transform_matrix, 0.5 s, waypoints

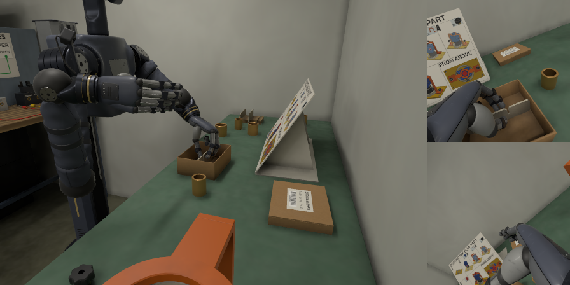R 393 -327 302, 54 84 -10, 84 -54 -5, 96, tips 15 -12 123, 21 106 124, 4 106 125, -13 107 122, -28 104 102. L 453 -128 49, 1 -36 -93, -98 16 -8, 14, tips 15 -32 124, 24 -61 125, 7 -61 125, -10 -41 64, -22 -40 58. Base. Camera 620 -928 385, -16 93 -34, 99 17 -1
right matrix: 0.095 0.839 0.536 0.393 0.057 -0.542 0.838 -0.327 0.994 -0.049 -0.099 0.302; gripper: 0.096; thumb: 0.015 -0.012 0.123; index: 0.021 0.106 0.124; middle: 0.004 0.106 0.125; ring: -0.013 0.107 0.122; little: -0.028 0.104 0.102
left matrix: -0.175 -0.984 0.013 0.453 -0.919 0.158 -0.361 -0.128 0.353 -0.075 -0.933 0.049; gripper: 0.014; thumb: 0.015 -0.032 0.124; index: 0.024 -0.061 0.125; middle: 0.007 -0.061 0.125; ring: -0.010 -0.041 0.064; little: -0.022 -0.040 0.058
base: 0.000 0.000 0.000

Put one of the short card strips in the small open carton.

left matrix: -0.175 -0.985 0.013 0.454 -0.919 0.158 -0.361 -0.124 0.353 -0.075 -0.933 0.079; gripper: 0.018; thumb: 0.015 -0.028 0.124; index: 0.024 -0.065 0.125; middle: 0.007 -0.065 0.125; ring: -0.010 -0.040 0.066; little: -0.022 -0.040 0.059
